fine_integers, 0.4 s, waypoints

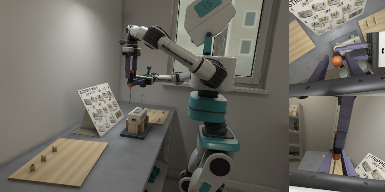R 486 11 319, 31 95 -6, 95 -31 1, 28. L 489 18 362, 0 -1 -100, -31 -95 0, 55. Base. Camera 167 1175 486, 19 -96 -20, -98 -21 6
48566,1120,31862,-14826,-10861,-14068,2800,48926,1818,36237,30983,-4872,67,5494,0,0,0

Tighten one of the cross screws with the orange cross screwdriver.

48551,1123,31883,-14932,-10851,-14017,0,48929,1731,35807,31054,-4858,-63,1494,-2,2,2
